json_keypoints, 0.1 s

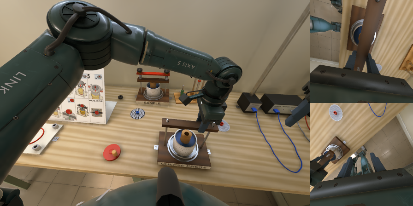R 313 -333 317, 1 0 -100, -49 -87 -1, 53. L 397 -134 194, 1 1 -100, 100 0 1, 30. Base. Head 5 42. Camera 113 7 546, 74 6 -67, 9 -100 0
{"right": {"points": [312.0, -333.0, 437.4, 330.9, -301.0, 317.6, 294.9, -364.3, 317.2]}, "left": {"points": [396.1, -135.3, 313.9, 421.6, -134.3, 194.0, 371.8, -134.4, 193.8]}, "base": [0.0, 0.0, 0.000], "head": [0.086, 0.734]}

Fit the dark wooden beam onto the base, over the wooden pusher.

{"right": {"points": [311.9, -332.9, 437.3, 330.8, -300.9, 317.5, 294.8, -364.2, 317.1]}, "left": {"points": [396.1, -134.2, 293.7, 418.4, -134.1, 173.8, 374.8, -134.2, 173.6]}, "base": [-0.1, 0.1, 0.000], "head": [0.083, 0.734]}
